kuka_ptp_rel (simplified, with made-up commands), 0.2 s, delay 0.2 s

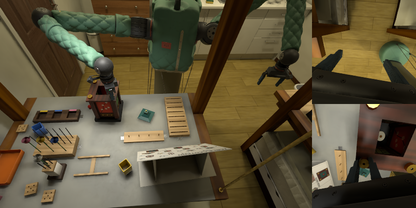R joints 123 69 -121 132 -82 82 122, 555 -324 237, 0 0 -100, -89 -46 0, 24. L joints 33 136 -63 135 107 -51 3, 289 659 205, 0 0 -100, 0 -100 0, 110. Torso joints 652. Base. Camera 1149 -37 937, -63 -3 -78, -10 99 3

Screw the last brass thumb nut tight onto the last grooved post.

R: PTP_REL {A1 -0.50, A2 0.08, A3 0.54, A4 -0.02, A5 -0.11, A6 0.20, A7 16.35}
R: GRIP(10.2)
